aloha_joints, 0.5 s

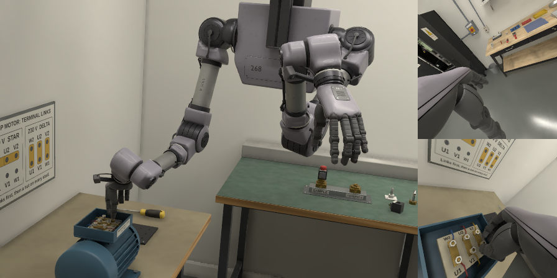R joints 7 5 78 -22 -111 132, 354 -401 224, 0 0 -100, -73 -69 0, 13, tips 15 33 124, 22 61 125, 5 60 125, -11 40 66, -27 37 59. L joints 42 -13 102 -36 -110 20, 565 263 599, 0 0 -100, -80 -61 0, 96, tips 15 12 123, 26 -105 124, 5 -106 125, -16 -106 122, -40 -102 103. Torso joints 719. Base. Camera 1638 436 883, -89 -37 -26, -40 91 7
[0.728, -0.223, 1.779, -0.634, -1.915, 0.352, 1.00, 0.015, 0.012, 0.123, 0.026, -0.105, 0.124, 0.005, -0.106, 0.125, -0.016, -0.106, 0.122, -0.040, -0.102, 0.103, 0.122, 0.091, 1.369, -0.379, -1.943, 2.298, 0.13, 0.015, 0.033, 0.124, 0.022, 0.061, 0.125, 0.005, 0.060, 0.125, -0.011, 0.040, 0.066, -0.027, 0.037, 0.059, 0.719, 0.000, 0.000, 0.000]

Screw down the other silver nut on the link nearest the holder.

[0.728, -0.224, 1.779, -0.634, -1.914, 0.353, 1.00, 0.015, 0.012, 0.123, 0.026, -0.105, 0.124, 0.005, -0.106, 0.125, -0.016, -0.106, 0.122, -0.040, -0.102, 0.103, -0.105, 0.059, 1.604, -0.583, -1.548, 1.658, 0.13, 0.015, 0.033, 0.124, 0.022, 0.061, 0.125, 0.005, 0.061, 0.125, -0.011, 0.040, 0.066, -0.027, 0.037, 0.059, 0.719, 0.000, 0.000, 0.000]
